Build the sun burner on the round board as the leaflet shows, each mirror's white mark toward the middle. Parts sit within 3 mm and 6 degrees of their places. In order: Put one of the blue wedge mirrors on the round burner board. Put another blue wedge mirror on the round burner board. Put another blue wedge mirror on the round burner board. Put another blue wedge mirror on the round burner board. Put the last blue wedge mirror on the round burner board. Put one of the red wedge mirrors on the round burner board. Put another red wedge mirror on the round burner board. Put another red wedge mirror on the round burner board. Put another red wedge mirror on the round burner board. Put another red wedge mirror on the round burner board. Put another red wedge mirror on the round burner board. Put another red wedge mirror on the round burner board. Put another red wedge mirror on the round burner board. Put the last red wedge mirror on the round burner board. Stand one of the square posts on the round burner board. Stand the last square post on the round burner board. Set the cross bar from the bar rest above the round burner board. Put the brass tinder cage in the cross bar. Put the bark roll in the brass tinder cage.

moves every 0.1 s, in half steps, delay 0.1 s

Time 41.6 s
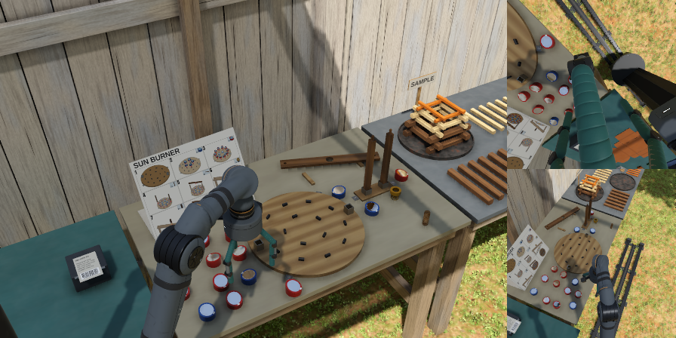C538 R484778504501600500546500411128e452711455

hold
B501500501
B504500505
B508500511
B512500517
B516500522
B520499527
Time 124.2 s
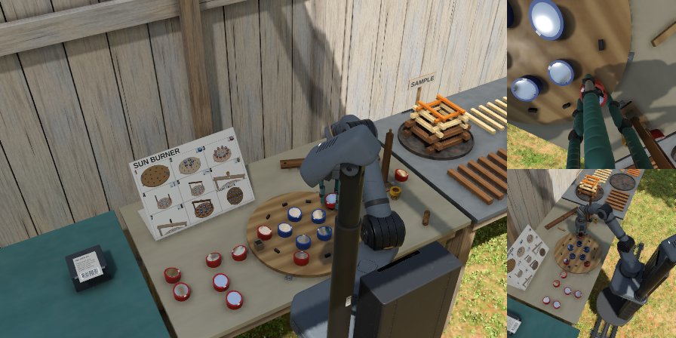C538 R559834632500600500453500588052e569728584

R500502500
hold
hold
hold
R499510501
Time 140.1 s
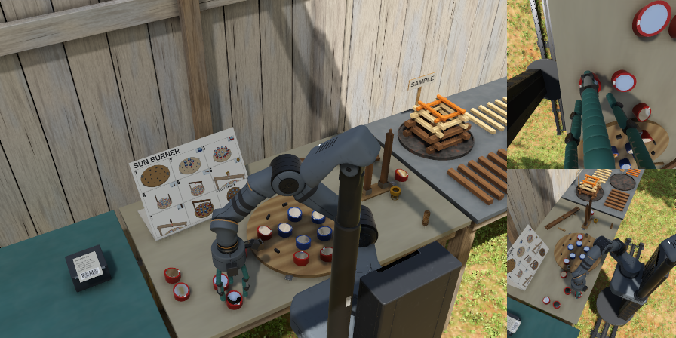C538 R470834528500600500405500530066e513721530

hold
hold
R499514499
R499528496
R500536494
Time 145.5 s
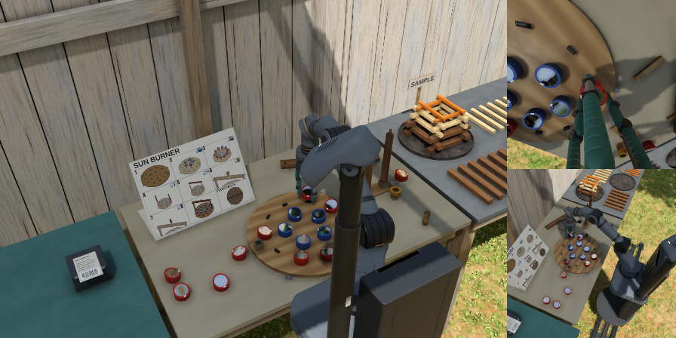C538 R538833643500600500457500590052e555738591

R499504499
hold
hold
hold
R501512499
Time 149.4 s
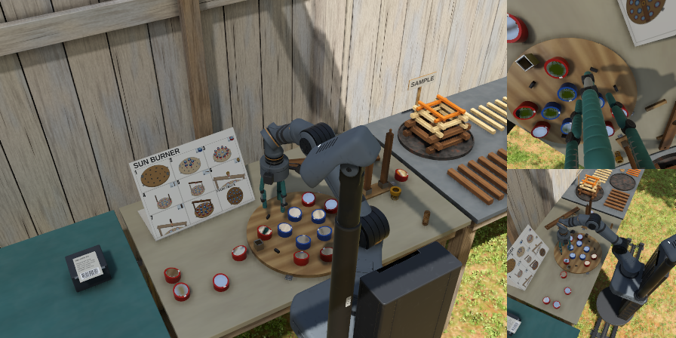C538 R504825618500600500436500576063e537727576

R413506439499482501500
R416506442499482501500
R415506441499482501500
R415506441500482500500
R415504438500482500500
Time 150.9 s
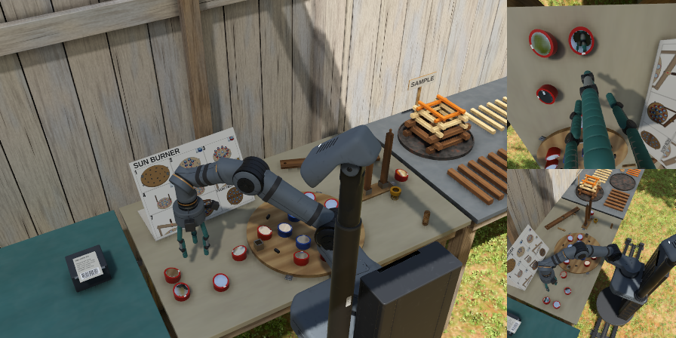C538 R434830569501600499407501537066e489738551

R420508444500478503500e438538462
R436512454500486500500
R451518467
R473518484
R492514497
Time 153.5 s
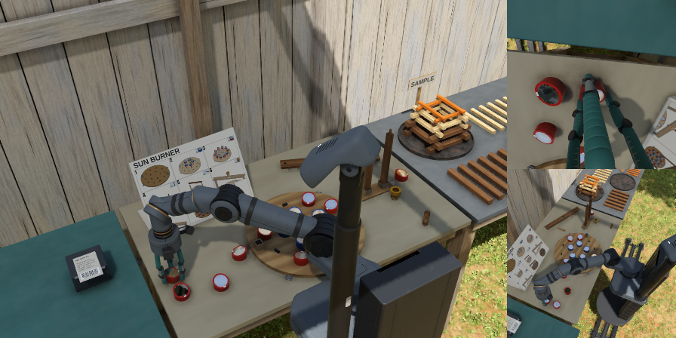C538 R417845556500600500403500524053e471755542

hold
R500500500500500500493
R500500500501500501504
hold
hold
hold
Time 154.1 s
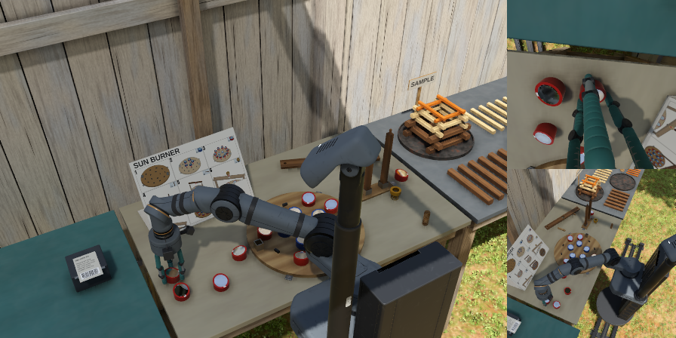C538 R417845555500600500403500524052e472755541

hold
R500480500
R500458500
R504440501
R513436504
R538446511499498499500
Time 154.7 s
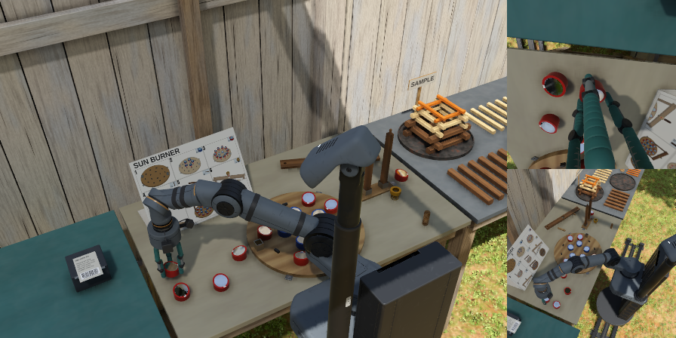C538 R417835556499600500403499524052e473750541

R569464517499496499500
R590482524499494499500e577452525
R600492526499492499500e583456525
R601498524499492499500e580458523
R600498523499494499500e577460520
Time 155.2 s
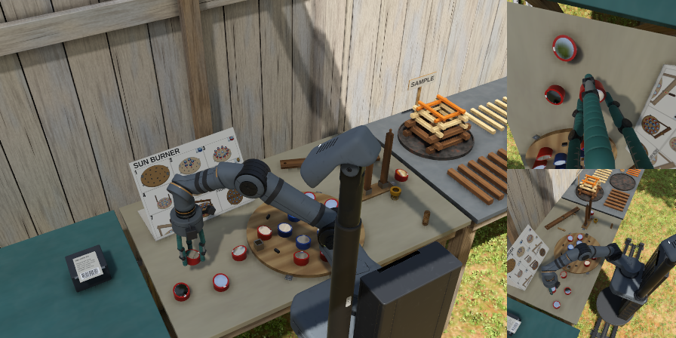C538 R438829561499600501402499519052e490736546

R601498524500494497500e579464515
R600498526500494497500
R600500526499494499500
R600498526499492499500
R601498524499492499500
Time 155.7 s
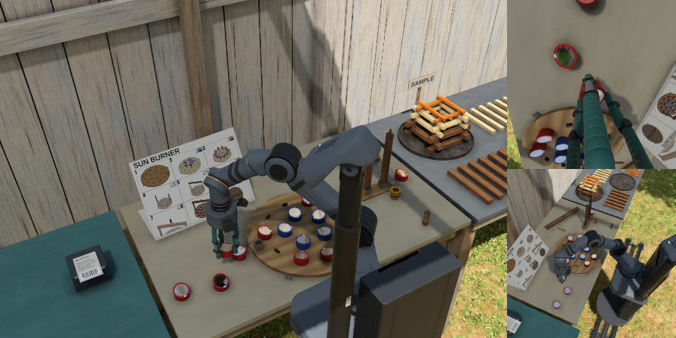C538 R465829568499600501401499513052e511726550

R601498524499494499500
R599498524500494497500
R599500524500492497500
R597502526499492499500
R593506524500492500500
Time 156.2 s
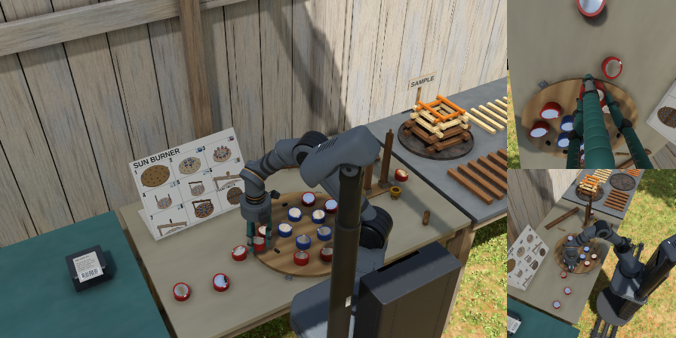C538 R492828575499600501400499506052e531718553

R570518518
R545526512
R521526505
R507518502
R500508500
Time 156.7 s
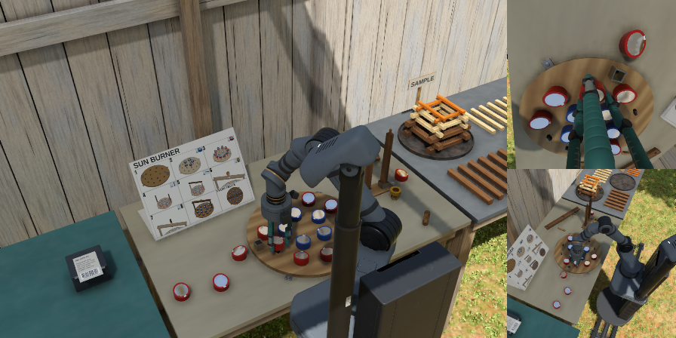C538 R506834579499600501400499503052e541717555

R499504499
hold
hold
hold
R499510501500498500500
R499522501500496500500
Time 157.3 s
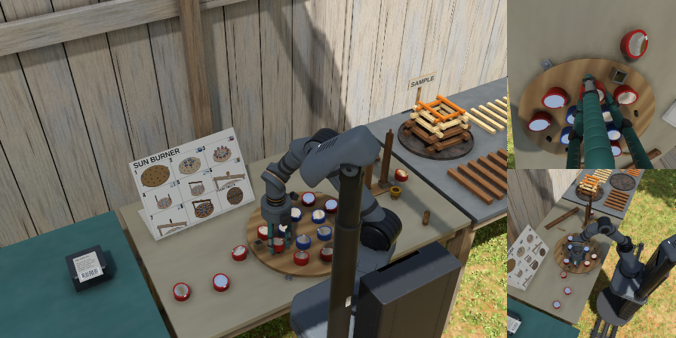C538 R506835579499600501400499503052e540718556

R499524501
R500520500
R500514500
R500514500
R500510500
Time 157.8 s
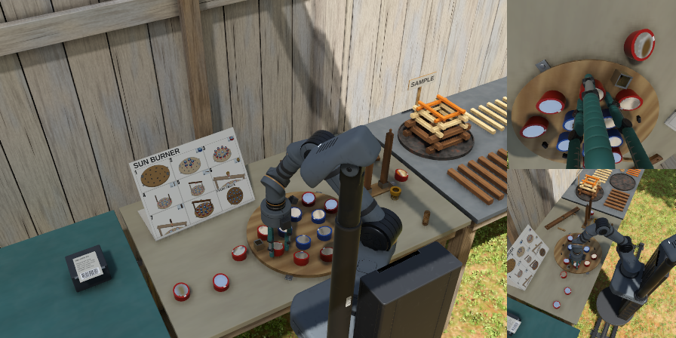C538 R506840579500600501400500501052e537721557

R500508500
hold
hold
R500496500
R500484500
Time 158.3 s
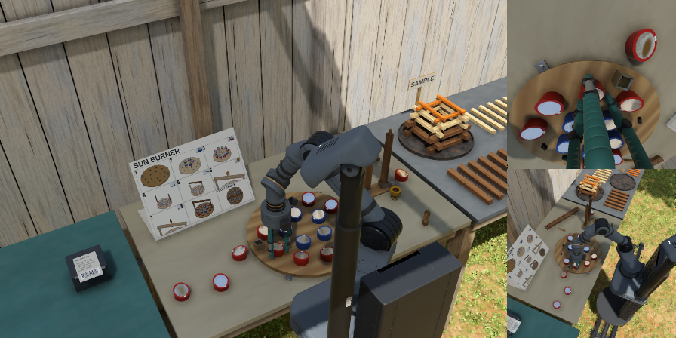C538 R506841579499600501400499501052e537722558

R500478500
R500482500
R500490500
R500494500
hold
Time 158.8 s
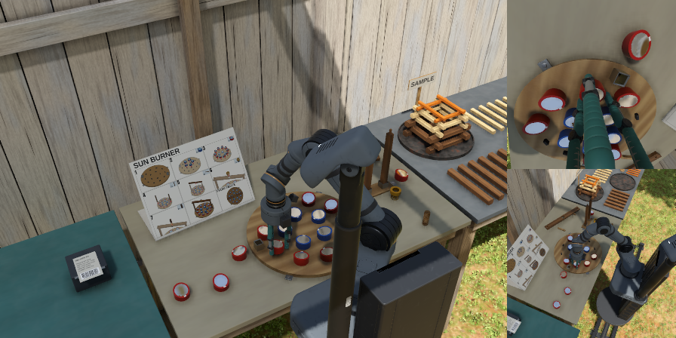C538 R506837579499600501400499501052e539719556

hold
hold
R500502500e506506497
R500504500500502500500
R500510500
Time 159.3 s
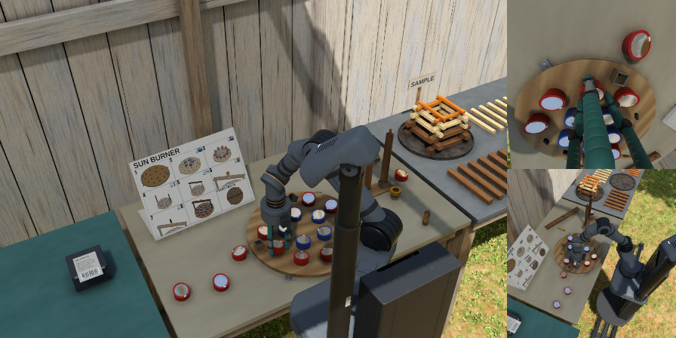C538 R506837579500600501400500501052e539720556

R500518500
R500518500
R500512500
hold
hold
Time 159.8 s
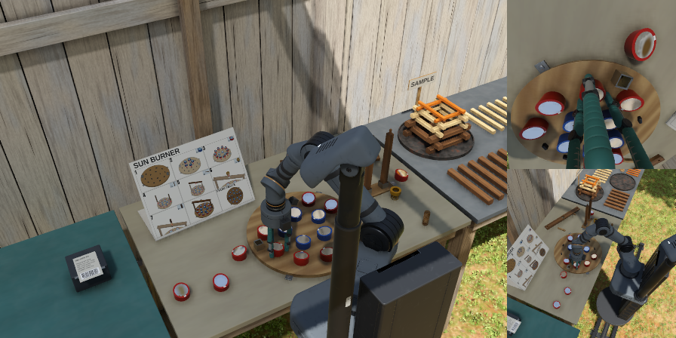C538 R506840579500600501400500502052e538722557

R500500500
hold
R500500500500500500511
hold
hold
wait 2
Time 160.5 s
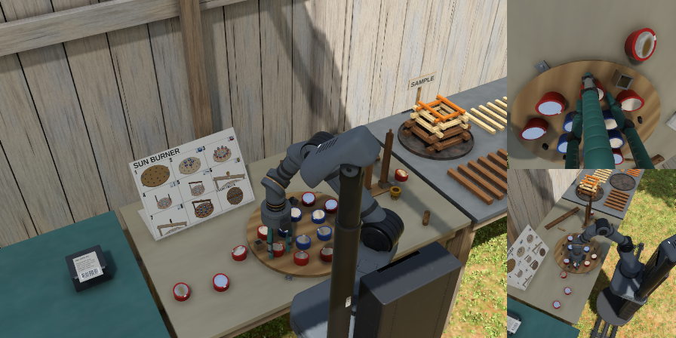C538 R506840579499600501400499502063e538722557

hold
R500478500
R499456499
R494440494
R485440490499504499500
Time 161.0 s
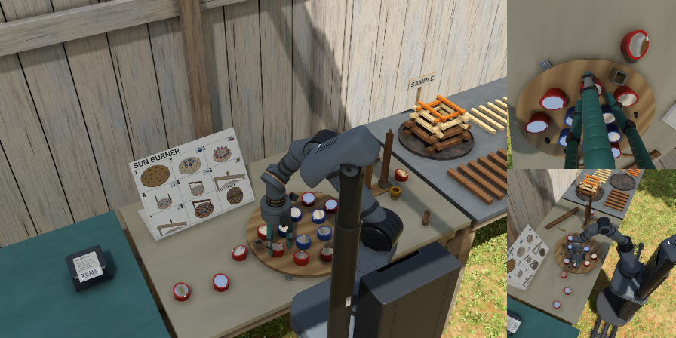C538 R505834579499600501400499502063e540719556

R466458480499522499500
R452480468499542499500
R440494458500558500500
R434502455500564500500
R429508452500564500500
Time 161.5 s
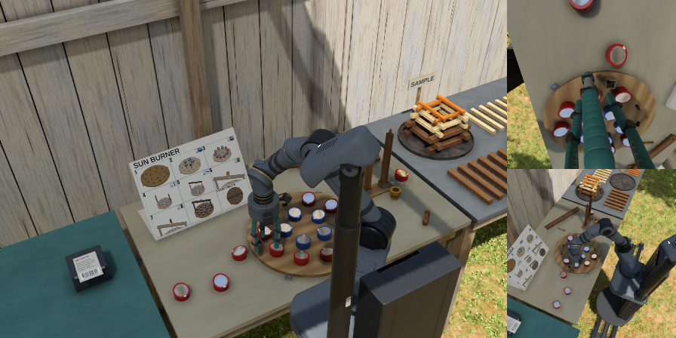C538 R494826571500600501407499536063e537715551

R427510451499564499500
R429508452500564500500
R429508452500564500500
R430508451499564501500e454524481
R431508452499564501503
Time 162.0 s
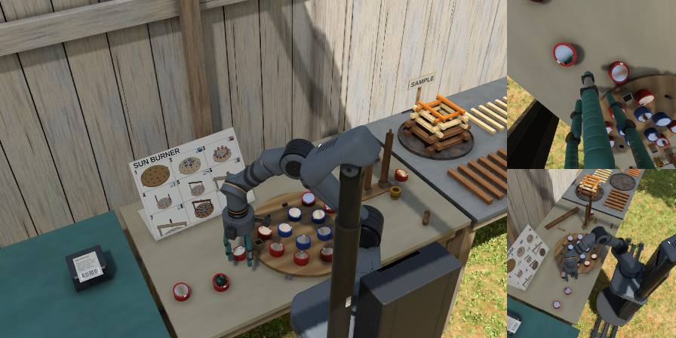C538 R475829558501600500443500582063e522720546

R443508461501568501500
R454508470501564501500
R458514471499542501500
R459518472
R472518483
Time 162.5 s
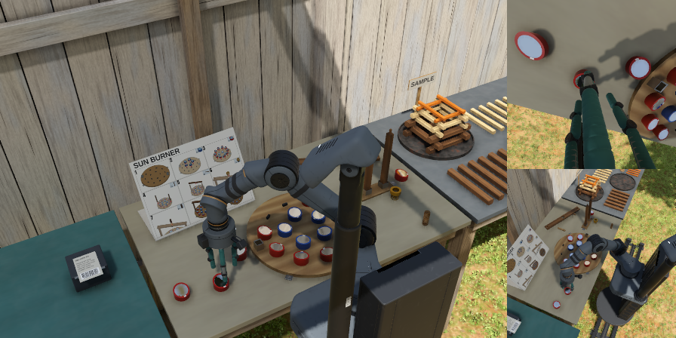C538 R461832548501600499490501599066e510725541

R490514493
R500508500
R501506501501500501500
hold
hold
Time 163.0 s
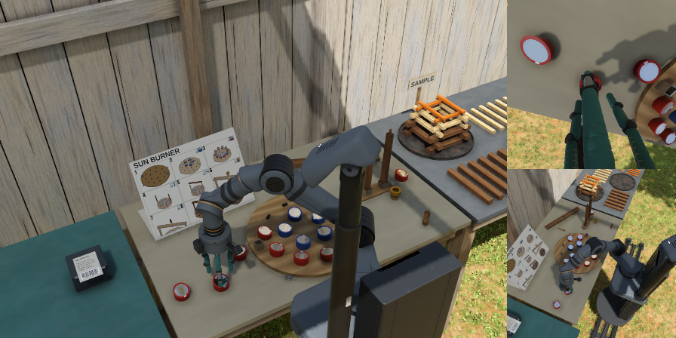C538 R458834546500600500490500599066e507728540

hold
R501512499
R500528497
R500538497
R500538500
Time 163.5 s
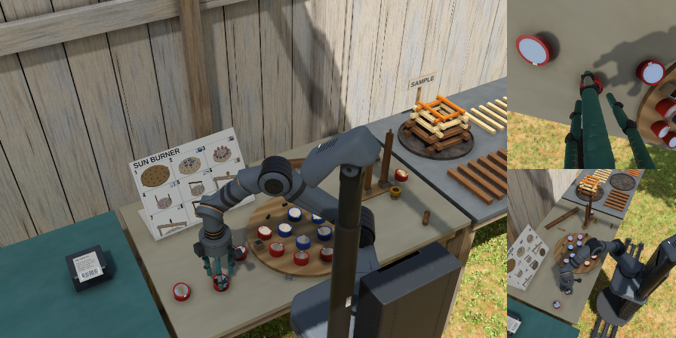C538 R458838546500600500489500599066e506729540

R500532500
R500526500
R500514500
R500504500
hold
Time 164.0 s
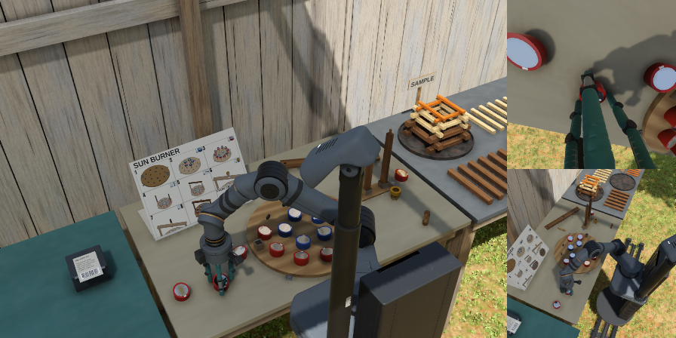C538 R458845546500600500489500599066e503734540

R500500500500500500480
hold
hold
hold
hold
hold
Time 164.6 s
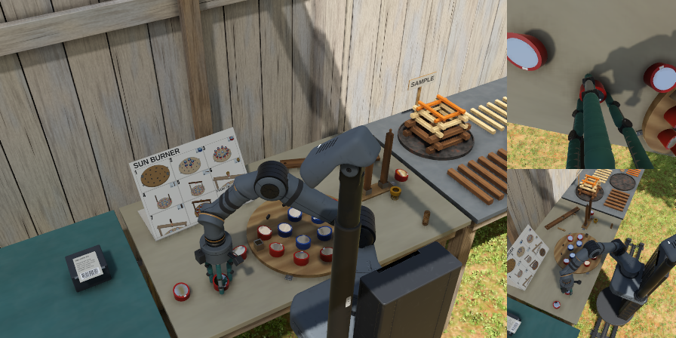C538 R458845546500600500489500599053e503734540

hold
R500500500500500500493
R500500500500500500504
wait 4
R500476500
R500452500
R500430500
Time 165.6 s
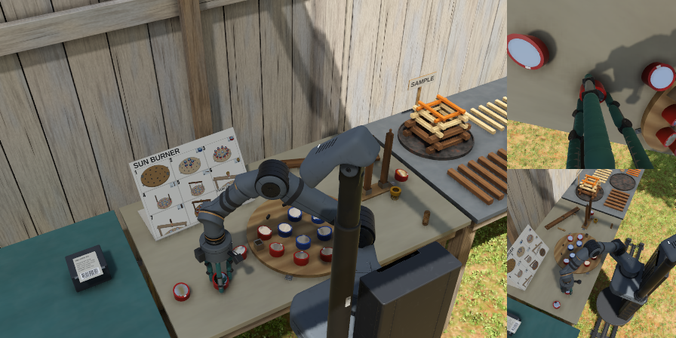C538 R458842546500600500489500599052e504733540

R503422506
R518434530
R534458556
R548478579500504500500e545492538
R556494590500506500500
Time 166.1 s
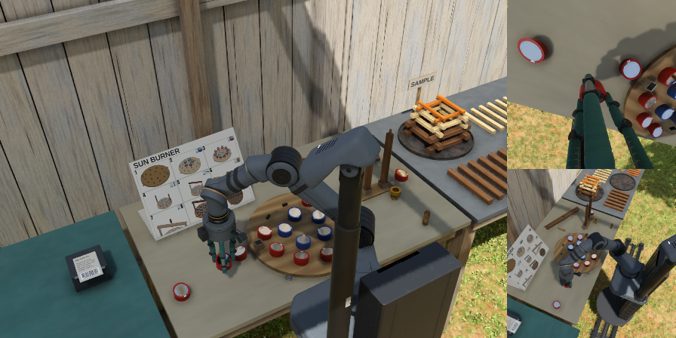C538 R462827552500600500489500599052e512723542

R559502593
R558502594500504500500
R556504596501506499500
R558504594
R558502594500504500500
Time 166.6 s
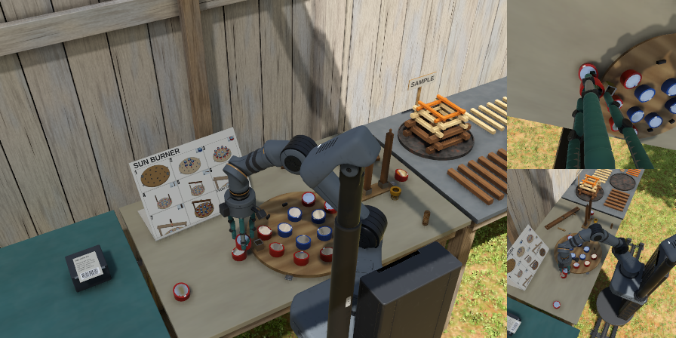C538 R479826580500600500494500600053e523723555

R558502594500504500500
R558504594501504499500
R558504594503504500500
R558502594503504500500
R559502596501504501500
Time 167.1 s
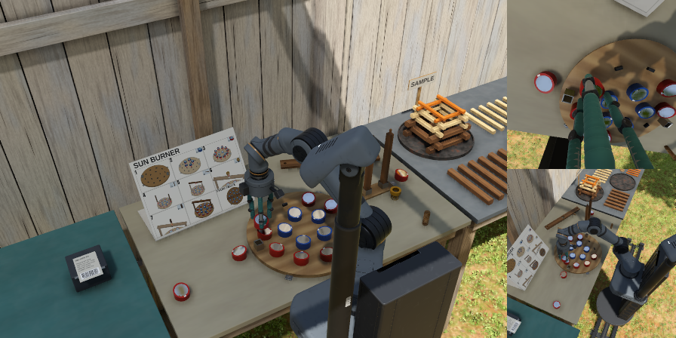C538 R494827605500600500498500600052e531726568

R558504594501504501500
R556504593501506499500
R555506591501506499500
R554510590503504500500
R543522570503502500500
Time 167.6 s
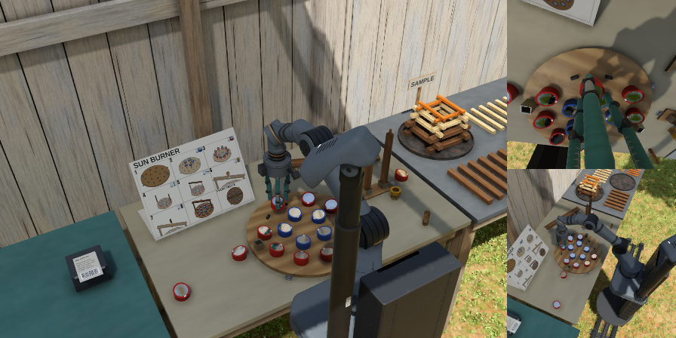C538 R509828628500600499502501600052e538733583

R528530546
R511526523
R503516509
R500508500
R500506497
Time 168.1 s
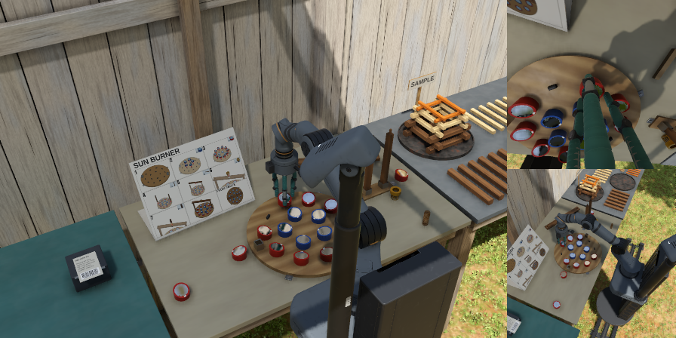C538 R515834640500600500503500600052e540741590

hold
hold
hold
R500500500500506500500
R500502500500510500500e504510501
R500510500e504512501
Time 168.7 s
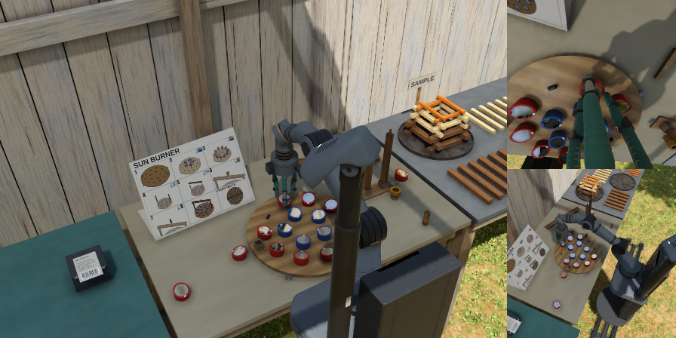C538 R515835639500600500504500600052e540741590

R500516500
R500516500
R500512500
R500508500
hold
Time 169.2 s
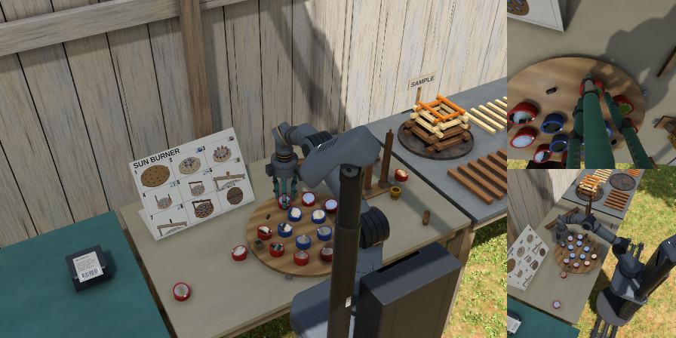C538 R515837639500600501507499600052e540743590

hold
R500496500
R500486500
R499480501
R499482499
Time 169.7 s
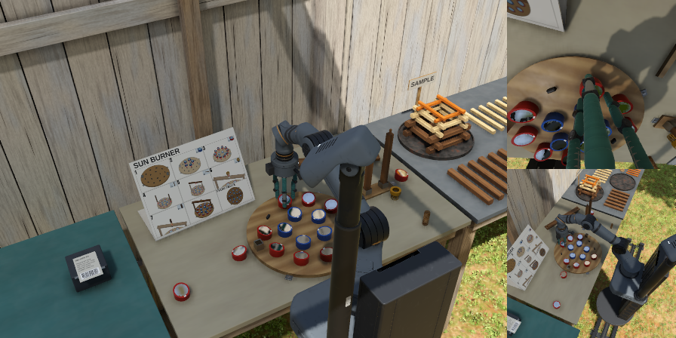C538 R515836640500600500507500600052e540742590

R500488500
hold
R501498501
hold
hold
hold
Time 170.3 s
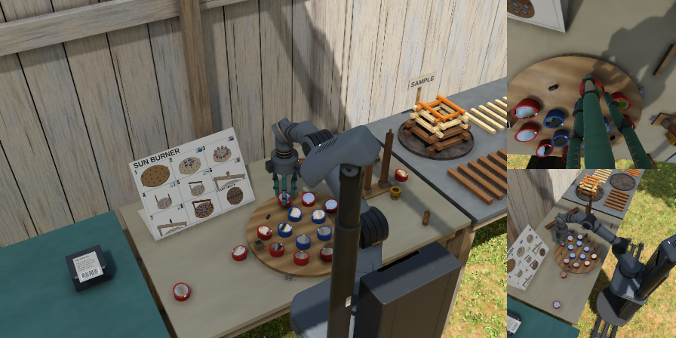C538 R515833640500600500507500600052e540741590

R500502500
R501504499
R501512499
R500518500
R500516500
R500510500
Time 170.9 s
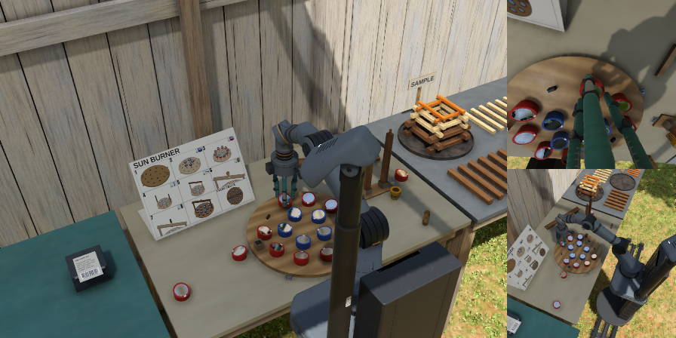C538 R515836639500600500507500600052e540742590

R500506500
hold
hold
R500500500500498500512
hold
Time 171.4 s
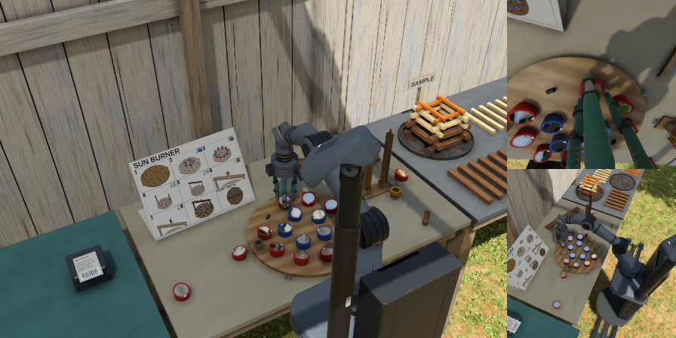C538 R515837640500600500507500600052e540743590

R500500500500500500500
hold
hold
hold
R500480500
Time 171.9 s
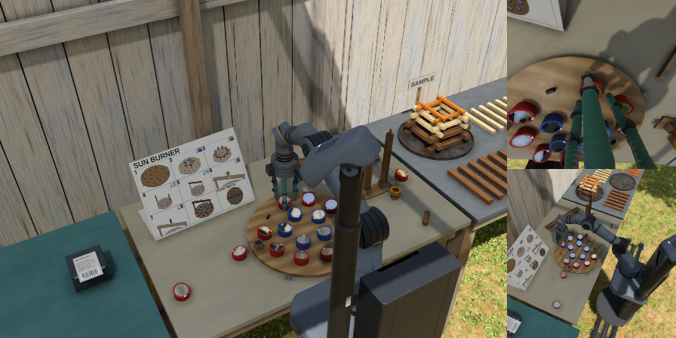C538 R515837640500600500506500600064e540743590

R497458497
R490448487
R481452471500498500500
R464470448500482500500
R452488433499466499500
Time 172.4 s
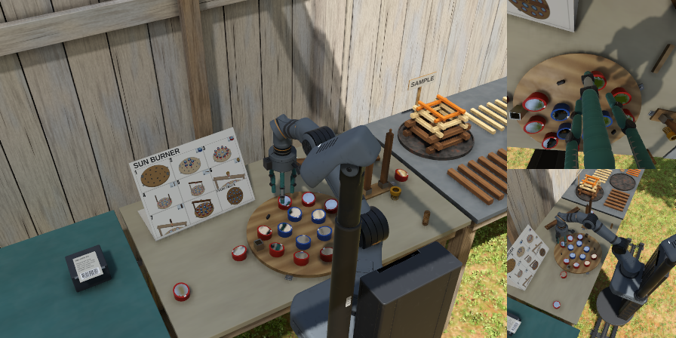C538 R512827635500600501504499600064e540736587

R445500423499462499500
R441506418497466500500
R441508418499468501500
R441506418500468500500
R442506420499468499500e471492458
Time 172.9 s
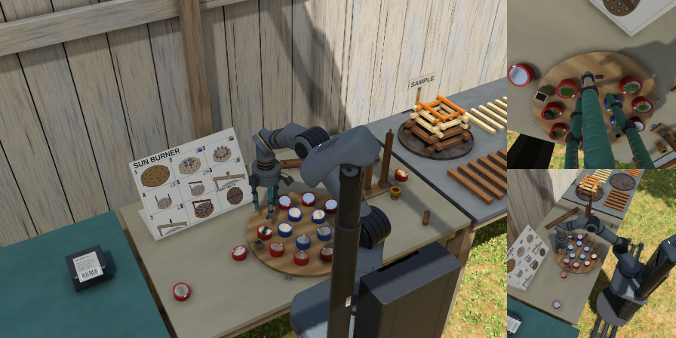C538 R497827614500600501472499596064e534729575

R441508418497468500500e471498461
R443508418497468500500
R442508420499468501503
R443508421499462501503
R446510424499460501503
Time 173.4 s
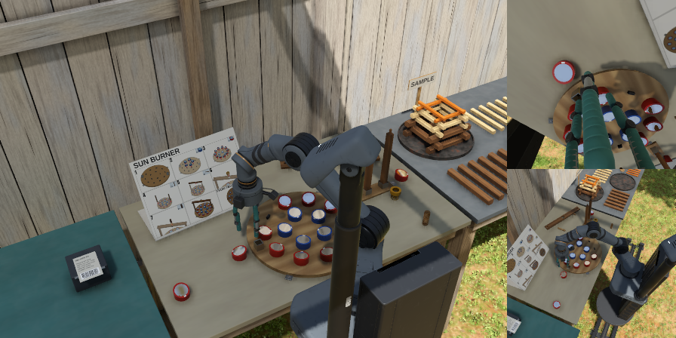C538 R481829592500600500444500583065e525727564

R456514437500474500500
R467518454
R482518476
R493514493
R501508501
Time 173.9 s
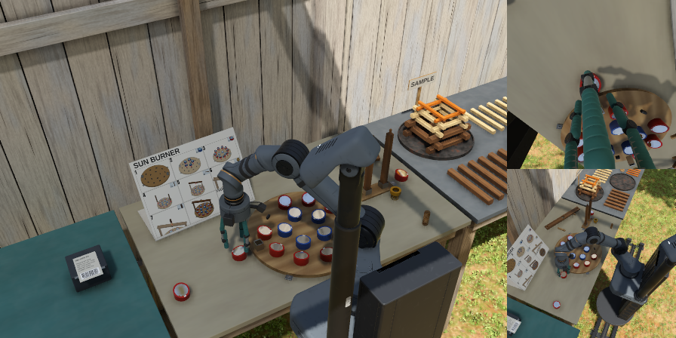C538 R472833579500600501431500573067e517728557

R501504501
hold
hold
hold
R500514500
R501528499499500499500
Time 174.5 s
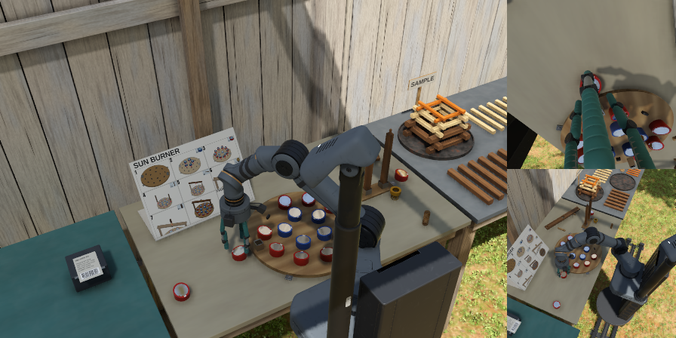C538 R473834579500600500432500573067e517729557

R501538499
R500538500
R500534500
R500526500
R500514500
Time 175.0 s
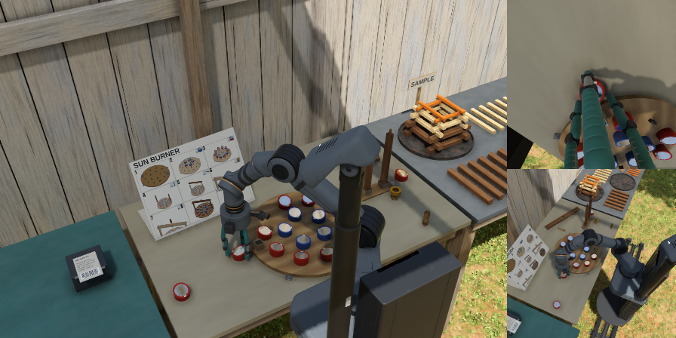C538 R473843579501600500432501573067e514734559

hold
R501500499
R501500499500500500479
hold
hold
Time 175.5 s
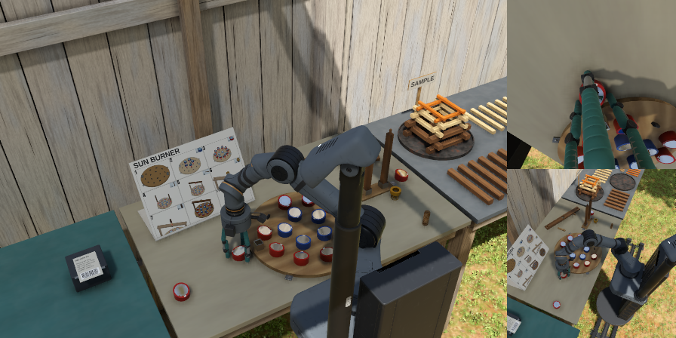C538 R473845579500600500432501573067e513734559

hold
hold
hold
hold
hold
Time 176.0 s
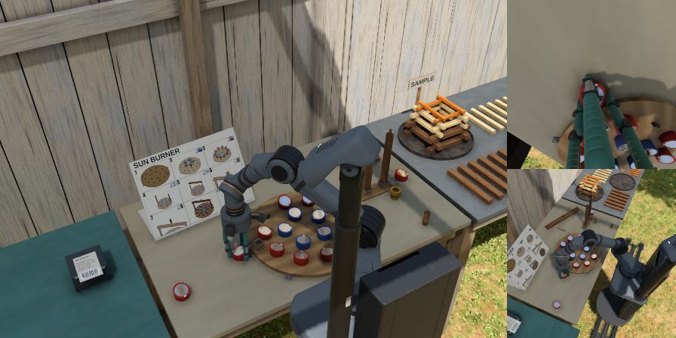C538 R473845579501600500432501573052e513734559

R500478500
R500454500
R500432500
R506424500500500500500
R530434505
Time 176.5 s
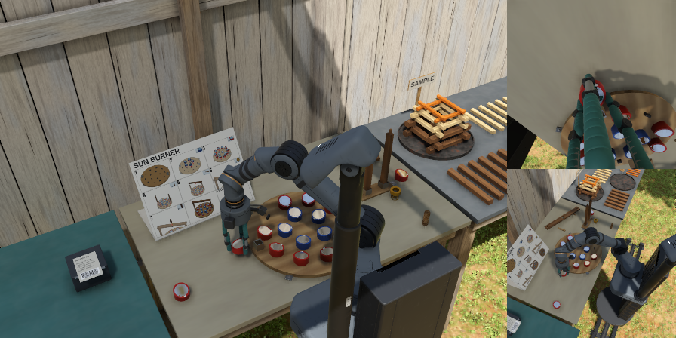C538 R473834579500600500432500573052e516729558

R559456507500504500500
R586478509499508499500e574476496
R602492510499508499500e578476497
R607502510499508499500e574476498
R607504510499508499500
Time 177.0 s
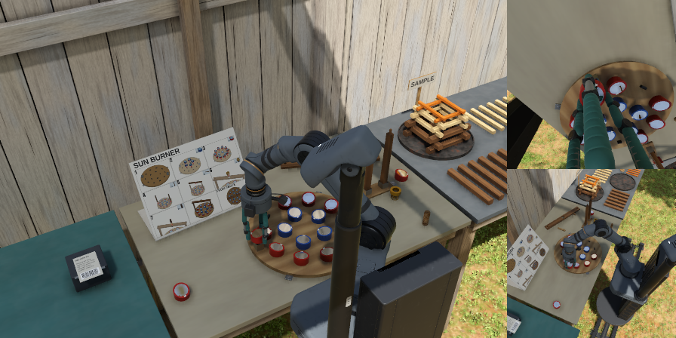C538 R493826581499600500435499576052e532720556

R607504510499508499500
R606502512500508500500
R607504510500510500500
R607504510499510499500
R606504512499508499500
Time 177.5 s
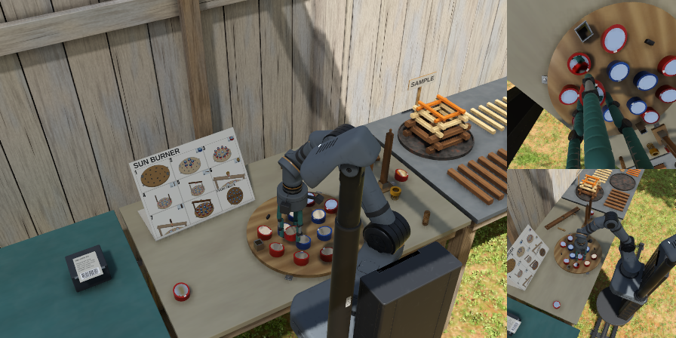C538 R522827584499600500442499581052e552714555

R606504512500508497500
R607502510501508499500
R607504510500508500500
R606506512499510499500
R600512512500510497500
